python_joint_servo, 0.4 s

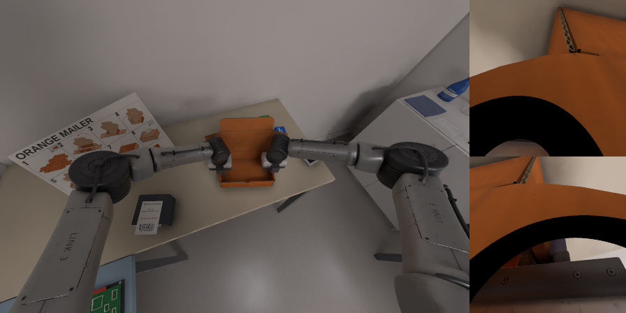R joints 76 42 -102 99 75 -71 68, 505 -216 37, 0 -1 -100, -13 -99 1, 9. L joints 82 9 -113 77 87 -64 62, 540 1 23, 0 -1 -100, -13 -99 1, 9. Torso joints 476. Base. Head -9 60. Camera 226 -10 678, 49 -8 -87, -16 -99 0
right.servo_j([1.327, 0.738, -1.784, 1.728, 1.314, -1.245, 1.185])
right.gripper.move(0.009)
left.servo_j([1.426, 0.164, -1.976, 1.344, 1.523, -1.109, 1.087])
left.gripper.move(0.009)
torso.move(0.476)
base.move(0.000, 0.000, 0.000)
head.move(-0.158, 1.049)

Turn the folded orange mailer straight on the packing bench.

right.servo_j([1.294, 0.733, -1.787, 1.709, 1.293, -1.211, 1.175])
right.gripper.move(0.008)
left.servo_j([1.415, 0.158, -1.987, 1.341, 1.516, -1.108, 1.094])
left.gripper.move(0.000)
